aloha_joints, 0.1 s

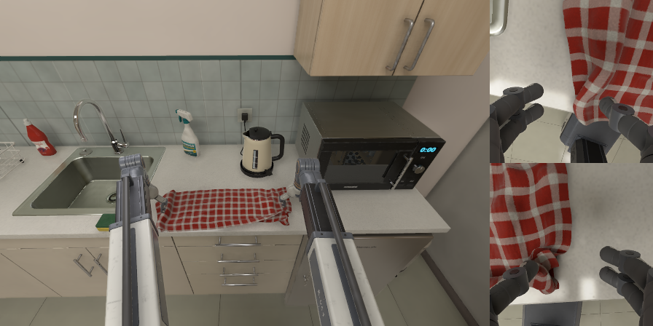R joints -7 92 139 0 -81 88, 650 -94 66, 18 3 -98, 16 -99 0, 63, tips 0 -43 145, 12 37 147, -12 37 146. L joints 32 93 131 0 -92 79, 520 464 70, 1 1 -100, 36 -93 -1, 57, tips 0 38 145, 12 -36 147, -12 -37 147. Torso joints 691. Camera 46 15 763, 76 13 -63, 16 -99 0
[0.558, 1.615, 0.131, -0.003, -1.600, 1.385, 0.45, 0.000, 0.038, 0.145, 0.012, -0.036, 0.147, -0.012, -0.037, 0.147, -0.124, 1.599, 0.139, 0.003, -1.414, 1.533, 0.50, 0.000, -0.043, 0.145, 0.012, 0.037, 0.147, -0.012, 0.037, 0.146, 0.691]

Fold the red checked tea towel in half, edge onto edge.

[0.533, 1.650, 0.161, 0.006, -1.593, 1.357, 0.48, 0.000, 0.039, 0.145, 0.012, -0.038, 0.147, -0.012, -0.038, 0.147, -0.133, 1.633, 0.177, 0.001, -1.455, 1.542, 0.47, 0.000, -0.039, 0.146, 0.012, 0.038, 0.147, -0.012, 0.038, 0.146, 0.691]
